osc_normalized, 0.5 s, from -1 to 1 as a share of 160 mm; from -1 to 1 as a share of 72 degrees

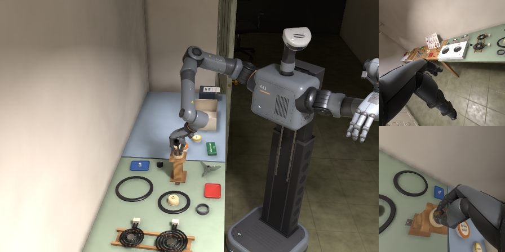R 546 -238 175, 0 0 -100, 41 -91 0, 1, tips 17 33 124, 24 58 125, 6 44 75, -13 41 67. L 339 503 547, 0 0 -100, -100 0 0, 96, tips 17 13 122, 29 -106 123, 6 -107 125, -18 -107 121. Camera 1549 922 1250, -58 -62 -52, -73 68 0

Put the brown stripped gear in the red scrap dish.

[-0.004, 0.004, 0.057, 0.000, 0.000, 0.000, 1.00, 0.002, 0.036, -0.013, -0.008, -0.029, -0.013, 0.000, 0.000, -0.026, 0.000, -0.001, -0.019, 0.000, 0.000, 0.000, 0.000, 0.000, 0.000, -1.00, 0.000, 0.000, 0.000, 0.000, 0.000, 0.000, 0.000, 0.000, 0.000, 0.000, 0.000, 0.000]
